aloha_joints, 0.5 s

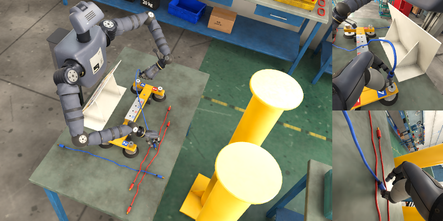R joints 37 38 -68 94 16 -37 12, 568 -132 848, 40 -17 -90, 61 78 12, 12, tips 15 28 124, 15 67 126, 7 43 74, -10 40 66, -21 39 60. L joints 79 65 -107 102 133 -79 -52, 295 256 995, -71 5 -70, 2 100 5, 4, tips 12 -32 124, 16 -58 125, 7 -45 63, -10 -43 56, -22 -42 51. Torso joints 802. Base. Camera 837 -1128 2478, -14 61 -78, 93 35 11
[1.371, 1.137, -1.873, 1.787, 2.325, -1.376, -0.913, 0.04, 0.012, -0.032, 0.124, 0.016, -0.058, 0.125, 0.007, -0.045, 0.063, -0.010, -0.043, 0.056, -0.022, -0.042, 0.051, 0.639, 0.672, -1.184, 1.643, 0.279, -0.647, 0.201, 0.13, 0.015, 0.028, 0.124, 0.015, 0.067, 0.126, 0.007, 0.043, 0.074, -0.010, 0.040, 0.066, -0.021, 0.039, 0.060, 0.802, 0.000, 0.000, 0.000]

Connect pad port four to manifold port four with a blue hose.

[1.371, 1.133, -1.872, 1.782, 2.327, -1.378, -0.914, 0.00, 0.013, -0.043, 0.121, 0.017, -0.047, 0.122, 0.006, -0.045, 0.063, -0.011, -0.043, 0.056, -0.022, -0.042, 0.052, 0.616, 0.649, -1.182, 1.589, 0.250, -0.604, 0.203, 0.13, 0.016, 0.027, 0.125, 0.015, 0.068, 0.126, 0.007, 0.043, 0.074, -0.010, 0.041, 0.065, -0.021, 0.039, 0.060, 0.802, 0.000, 0.000, 0.000]
